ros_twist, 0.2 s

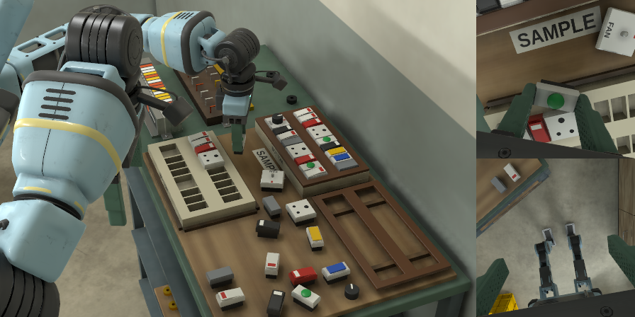R 427 -62 359, 0 0 -100, 0 -100 0, 110. L 540 431 87, 0 -1 -100, -7 -100 1, 44. Base. Camera 628 -751 934, -6 79 -60, 100 6 -2

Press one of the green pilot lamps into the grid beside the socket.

right_twist: {linear: {x: 0.000, y: 0.000, z: 0.000}, angular: {x: 0.00, y: 0.00, z: 0.00}}
right_gripper: {position: 0.110}
left_twist: {linear: {x: -0.036, y: -0.046, z: 0.024}, angular: {x: 0.00, y: -0.01, z: -0.94}}
left_gripper: {position: 0.034}
cmd_vel: {linear: {x: 0.000, y: 0.000}, angular: {z: 0.00}}
